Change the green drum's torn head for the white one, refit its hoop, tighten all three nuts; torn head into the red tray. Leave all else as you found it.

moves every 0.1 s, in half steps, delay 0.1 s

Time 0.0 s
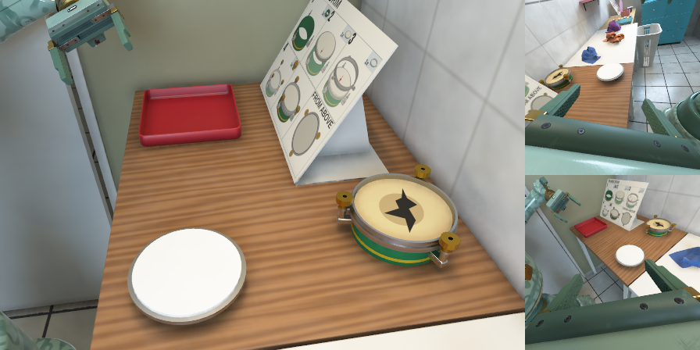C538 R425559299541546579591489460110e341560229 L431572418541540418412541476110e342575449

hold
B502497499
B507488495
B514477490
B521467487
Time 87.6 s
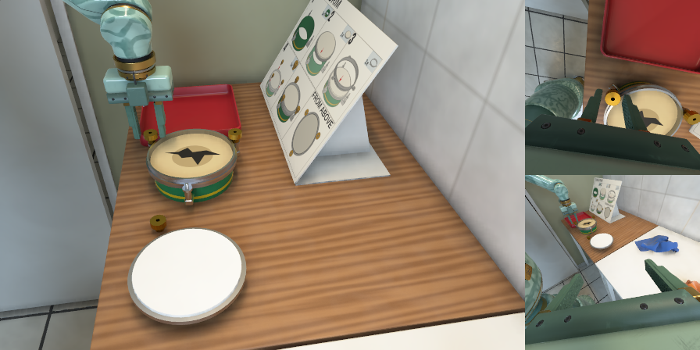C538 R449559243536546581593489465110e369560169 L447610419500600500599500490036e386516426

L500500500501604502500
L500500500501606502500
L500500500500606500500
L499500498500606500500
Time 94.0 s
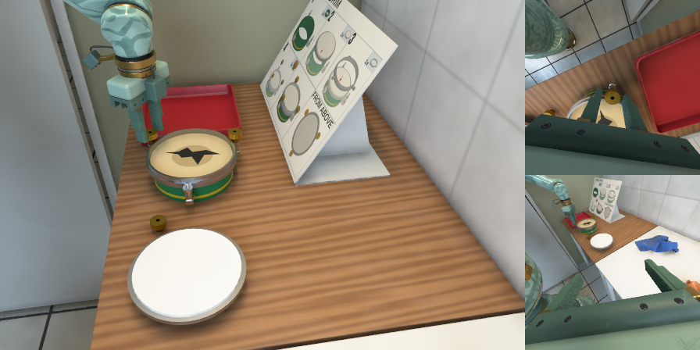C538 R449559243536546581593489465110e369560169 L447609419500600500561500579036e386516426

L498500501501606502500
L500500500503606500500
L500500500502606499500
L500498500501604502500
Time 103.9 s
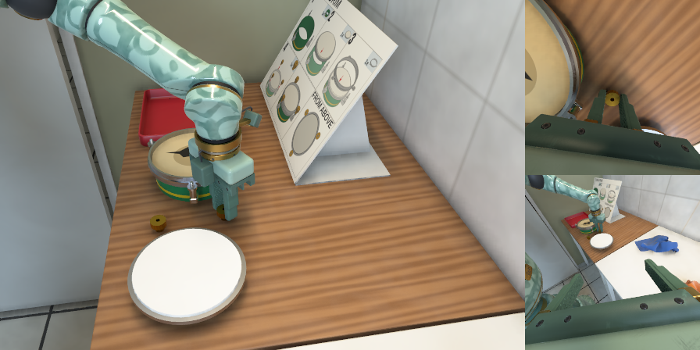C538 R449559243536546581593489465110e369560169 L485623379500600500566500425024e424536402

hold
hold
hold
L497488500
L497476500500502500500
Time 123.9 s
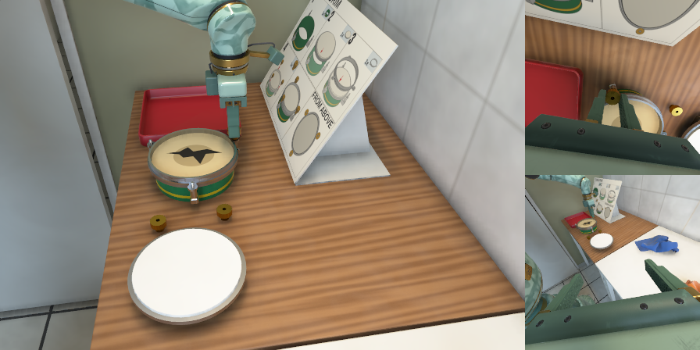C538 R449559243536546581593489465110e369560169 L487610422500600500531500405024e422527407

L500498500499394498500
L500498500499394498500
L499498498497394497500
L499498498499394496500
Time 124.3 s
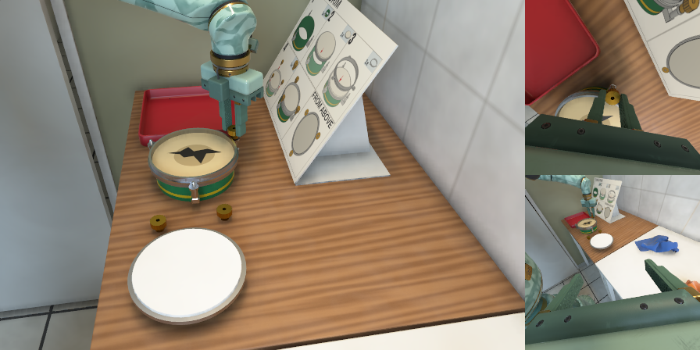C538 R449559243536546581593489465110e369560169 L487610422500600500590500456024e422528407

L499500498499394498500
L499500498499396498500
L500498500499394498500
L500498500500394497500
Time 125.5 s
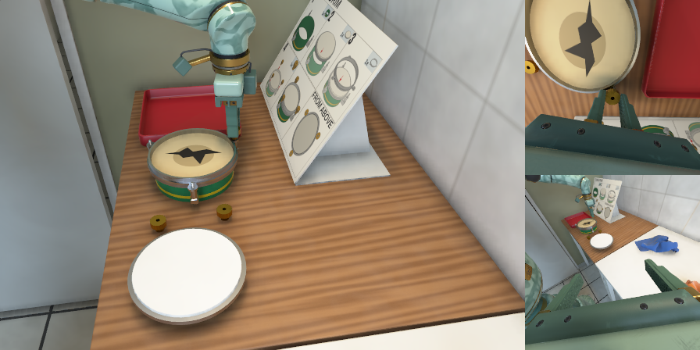C538 R449559243536546581593489465110e369560169 L487610422500600500504500600024e421530407

hold
L500498500500500500512
hold
hold
L499500498
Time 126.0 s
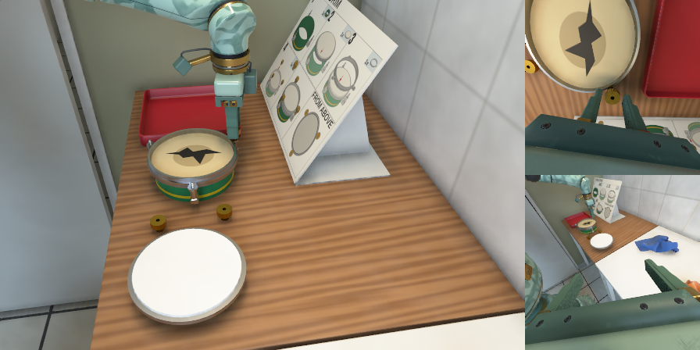C538 R449559243536546581593489465110e369560169 L487610422500600500504500600036e421530407

L499500498500524500500
L498500501501568502500
L498498501501596502500
L500500500501606502500
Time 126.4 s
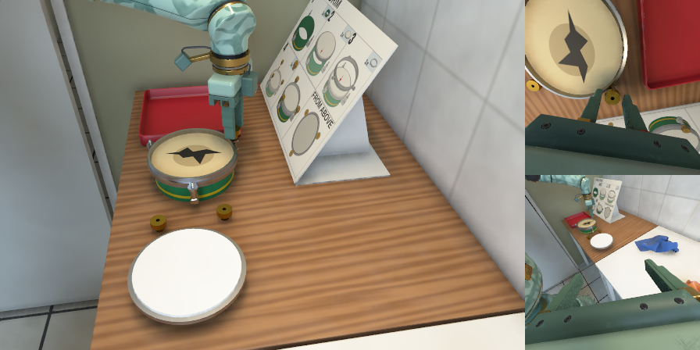C538 R449559243536546581593489465110e369560169 L487610422500600500545500589036e421529407

L500500500501606502500
L499498498501606502500
L499498498501606502500
L498498501501606502500
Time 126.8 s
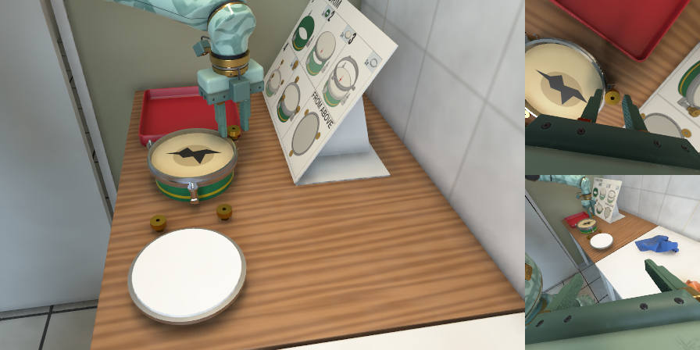C538 R449559243536546581593489465110e369560169 L487610422500600501596500529036e421528407

L498500501501604502500
L500500500500604503500
L500500500500606503500
L500498500500606500500
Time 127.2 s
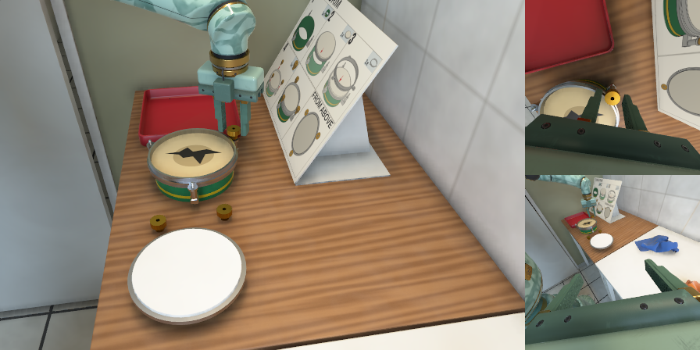C538 R449559243536546581593489465110e369560169 L487610422500600500587500451036e422528407

L500498500500606500500
L497498500501604502500
L499498498501604502500
L500500500501606502500
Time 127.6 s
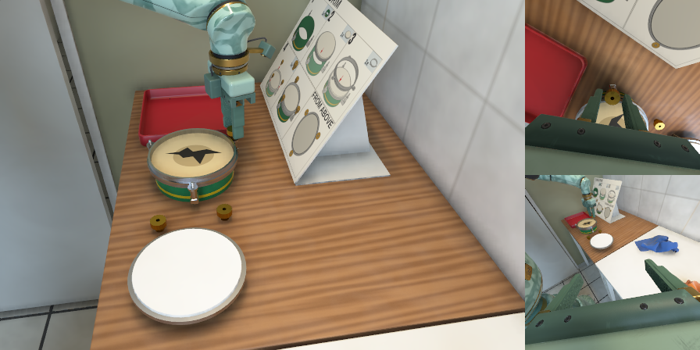C538 R449559243536546581593489465110e369560169 L487610422500600500525500403036e422527407

L500500500501606502500
L500500500501606502500
L500498500501606502500
L500498500501606502500
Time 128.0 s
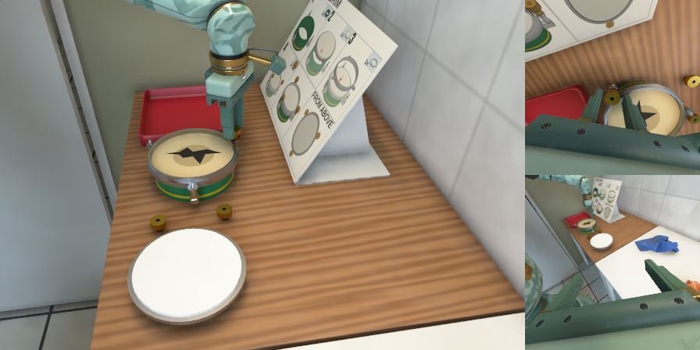C538 R449559243536546581593489465110e369560169 L487610422500600501448501415036e422527407

L497498500500606503500
L497500500500604503500
L500500500500604500500
L500498500501606502500
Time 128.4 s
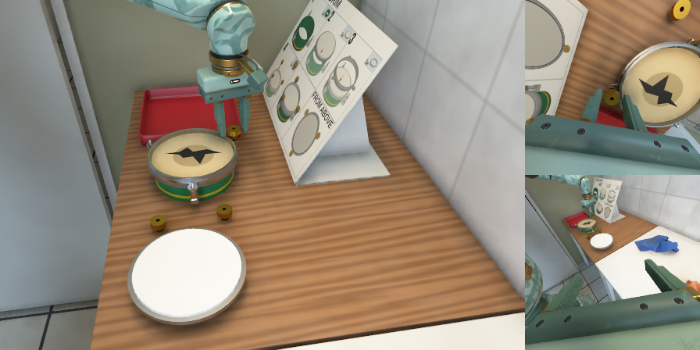C538 R449559243536546581593489465110e369560169 L487610422501600500402501479036e422526407

L497498500501606502500
L499500498501606502500
L500500500501582502500
L500498500501538502500
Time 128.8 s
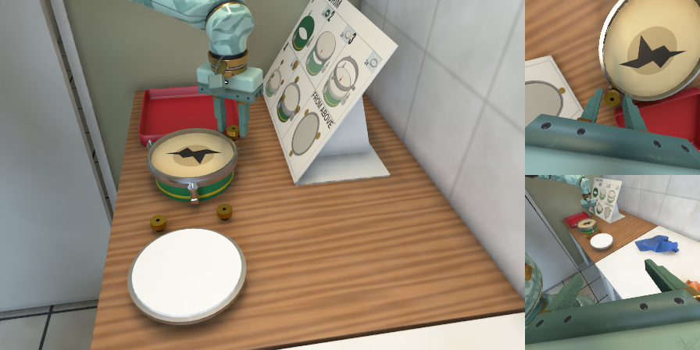C538 R449559243536546581593489465110e369560169 L487610422501600500414500550036e422526408

hold
hold
hold
L500500500500498500479
hold
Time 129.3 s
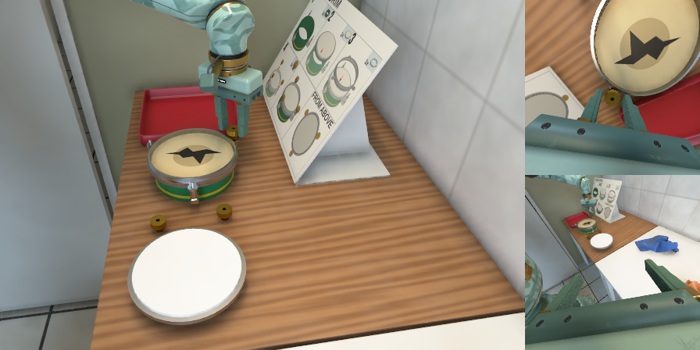C538 R449559243536546581593489465110e369560169 L487610422500600501416500554031e422526407

hold
hold
L500500500499476498500
L500500500499434498500
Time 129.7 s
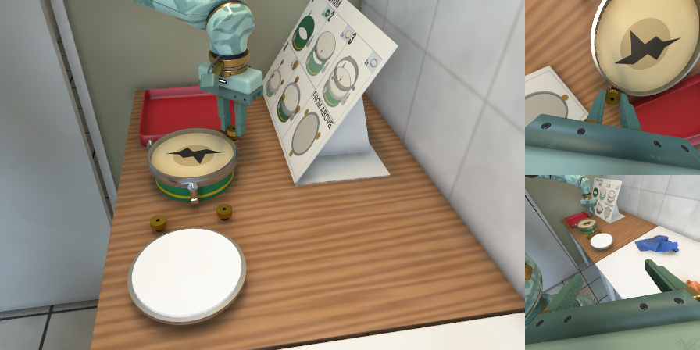C538 R449559243536546581593489465110e369560169 L487610422500600501412500547024e422526407

L500500500499404498500
L500500500497396497500e501496502
L500500500497396497500
L497500500500396497500
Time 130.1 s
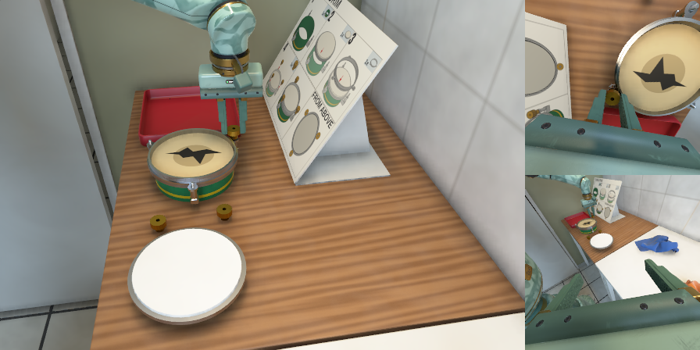C538 R449559243536546581593489465110e369561169 L487610422500600500404500473024e423525407

L497500500500396497500
L500500500499394496500
L500500500500396497500
L500500500499394498500
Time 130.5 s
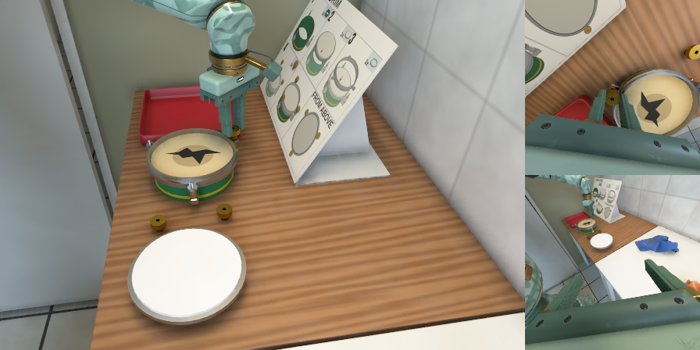C538 R449559243536546581593489465110e369560169 L487610422500600500452500412024e422526407

L499500498499394498500
L499500498500394497500
L499500498500394497500
L499500498499394498500
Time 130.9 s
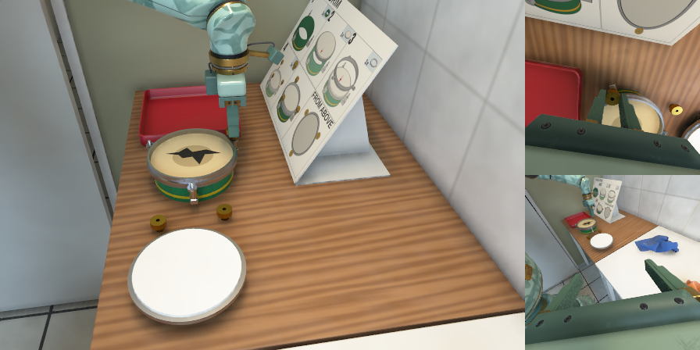C538 R449559243536546581593489465110e369560169 L487610422500600501530500405024e422526408

L500500500499392498500
L500500500499394498500
L500500500497396497500
L500500500499394496500
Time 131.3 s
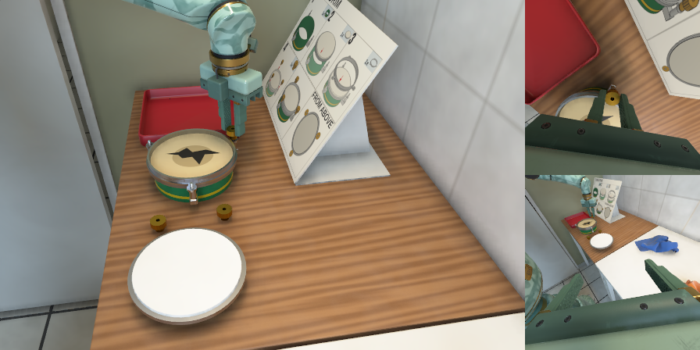C538 R449559243536546581593489465110e369560169 L487610422500600500590501456024e422527407

L500500500499392496500
L500498500497394497500
L500498500499394498500
L500498500499394498500
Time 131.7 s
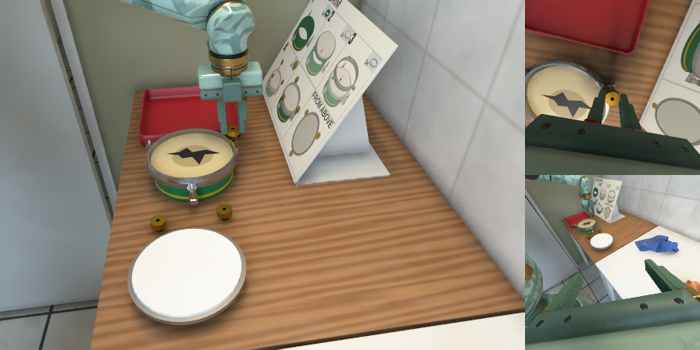C538 R449559243536546581593489465110e369560169 L487610422500600500594500534024e421528408

L500498500500394497500
L500498500500396497500
L500500500500396497500
L500500500500396497500
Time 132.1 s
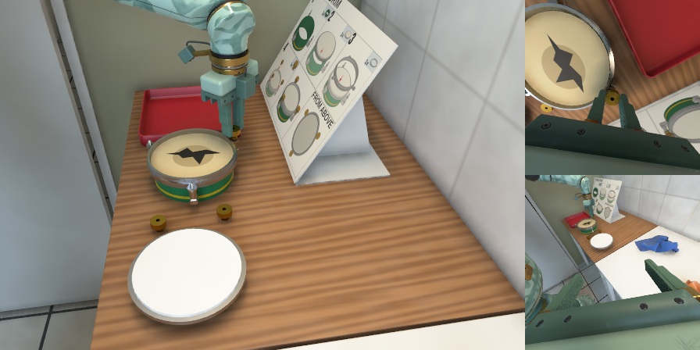C538 R449559243536546581593489465110e369560169 L487610422499600500540500592024e421529407

L500498500500420497500
L500498500500460497500
hold
hold
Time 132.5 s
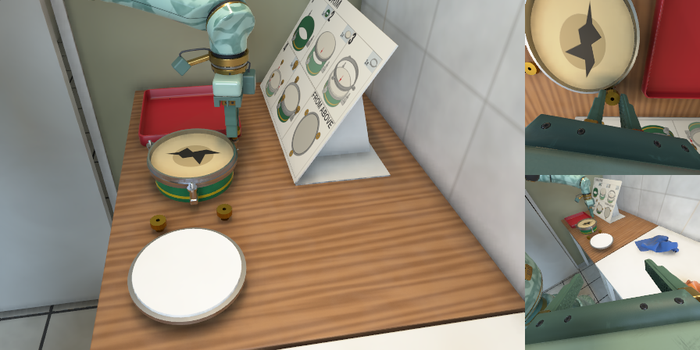C538 R449559243536546581593489465110e369560169 L487610422500600500504500600024e420529408

L500500500500500500512
hold
hold
hold
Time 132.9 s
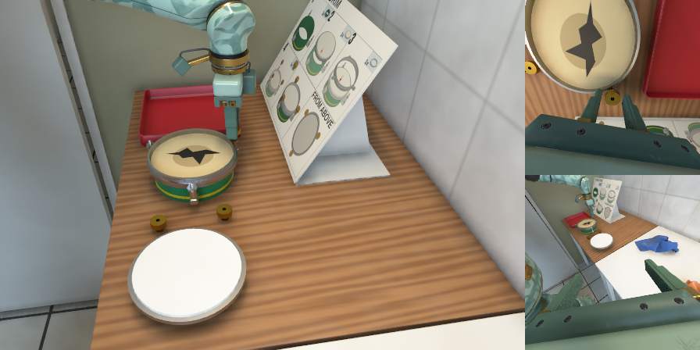C538 R449559243536546581593489465110e369560169 L487610422500600500504500600036e421529408

L498498501500508500500
L500498500500544500500
L500498500501584502500
L500500500501604502500
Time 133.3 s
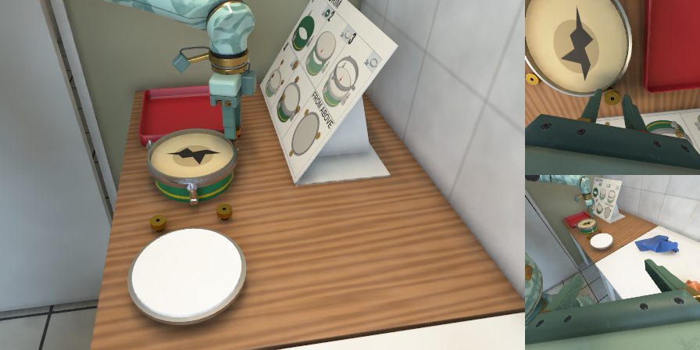C538 R449559243536546581593489465110e369560169 L487610422500600500536500593036e421529408

L500500500501606502500
L500498500501604502500
L500498500501606502500
L500498500501606502500
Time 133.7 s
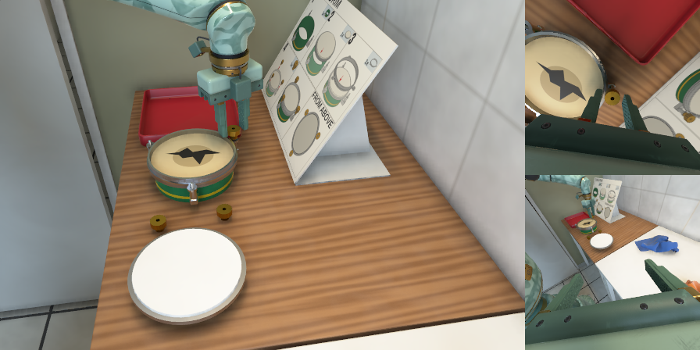C538 R449559243536546581593489465110e369560169 L487610422500600500593500538036e421528408

L499500498501604502500
L499500498501606502500
L498498501501604502500
L500498500500606503500
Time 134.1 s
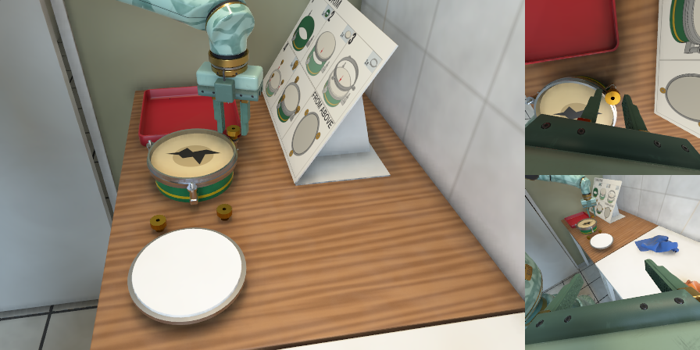C538 R449559243536546581593489465110e369560169 L487610422500600501592500461036e421527408

L500498500500608503500
L500500500501606502500
L500500500500604500500
L500500500500606500500
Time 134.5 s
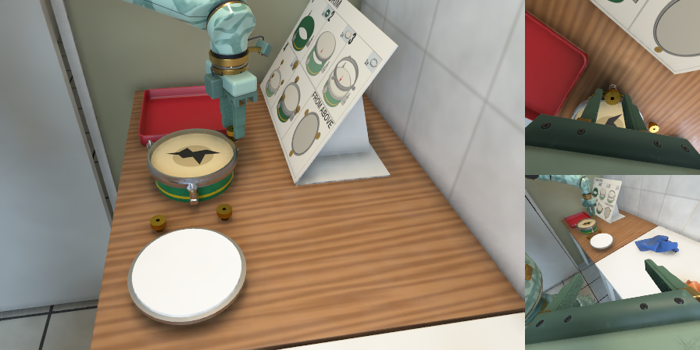C538 R449559243536546581593489465110e369560169 L487610422500600500535500406036e422527408

L498498501501606502500
L499498498501606502500
L500498500501604502500
L500500500501604502500
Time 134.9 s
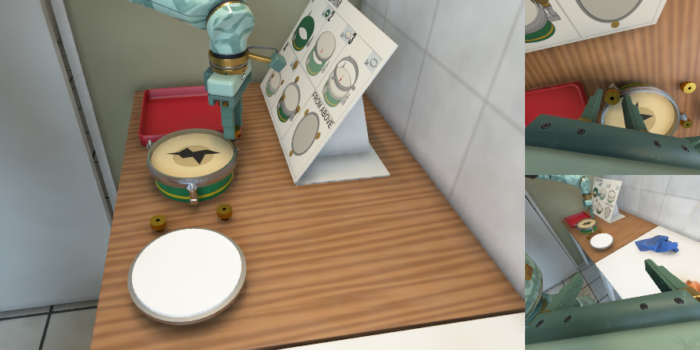C538 R449559243536546581593489465110e369560169 L487610422500600500456500410036e422526408

L500500500501606502500
L500498500501606502500
L497498500501606502500
L497500500500606503500
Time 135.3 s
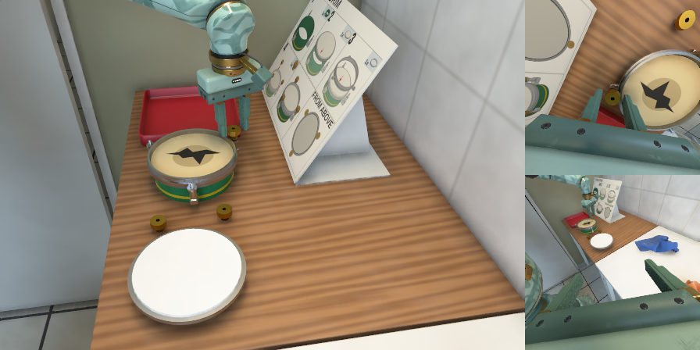C538 R449559243536546581593489465110e369560169 L487610422501600501405501469036e422526408

L500500500500606503500
L502498499501606502500
L500498500501596502500
L498498501501560502500
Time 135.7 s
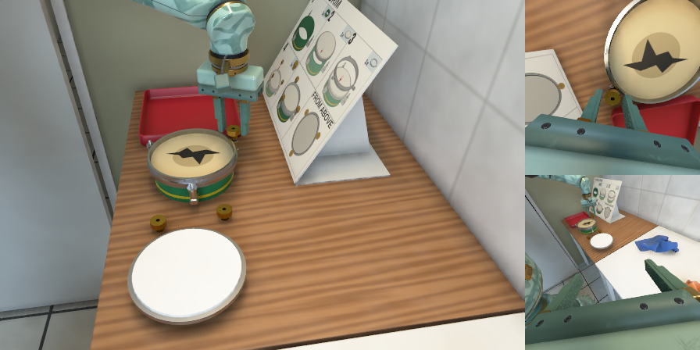C538 R449559243536546581593489465110e369560169 L487610422500600500411500546036e422525408

L499500498500520500500
hold
hold
L500498500500500500479
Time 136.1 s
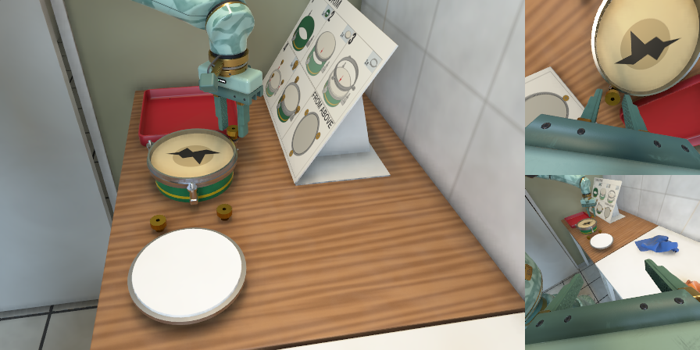C538 R449559243536546581593489465110e369560169 L487610422500600500415500553036e422525408

hold
hold
hold
L498498501500492500500
L498498501500454500500
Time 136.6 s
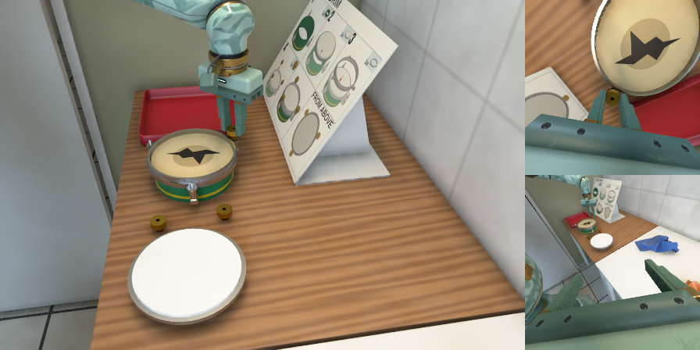C538 R449559243536546581593489465110e369560169 L487610422500600500415500553024e422525408

L500498500499416498500e503496497
L500498500499400498500
L500498500499394498500
L499500498499394498500
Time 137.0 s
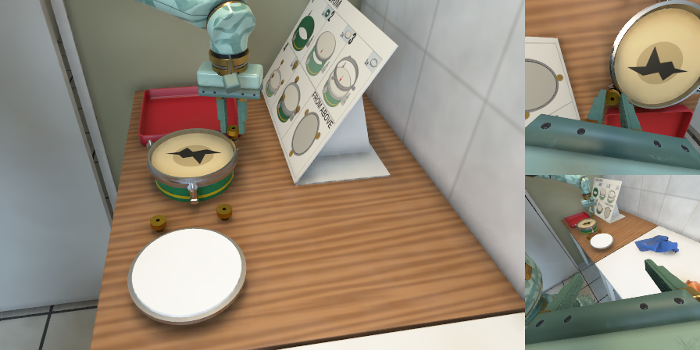C538 R449559243536546581593489465110e369560169 L487610422500600500400500494024e423525407

L499498498500394497500
L499498498500394497500
L499500498499396496500
L500500500499396496500
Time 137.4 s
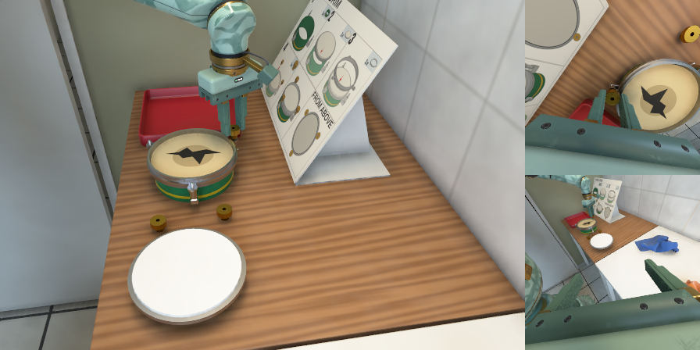C538 R449559243536546581593489465110e369560169 L487610422499600500436500423024e422526407

L500498500500394497500
L500498500499394498500
L499498498499394498500
L499498498500394497500
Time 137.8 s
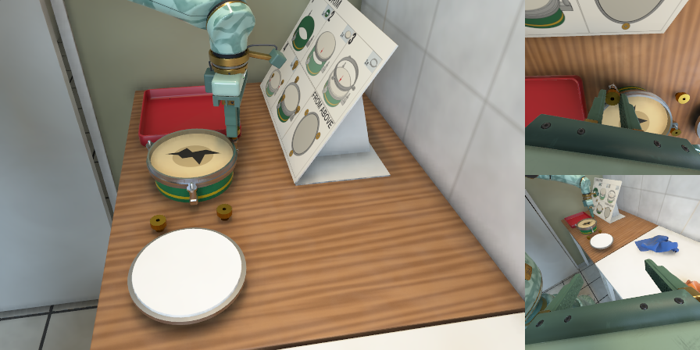C538 R449559243536546581593489465110e369560169 L487610422500600500511500401024e422526407

L498498501499394498500
L498498501499392498500
L499498498499394498500
L499498498499396498500
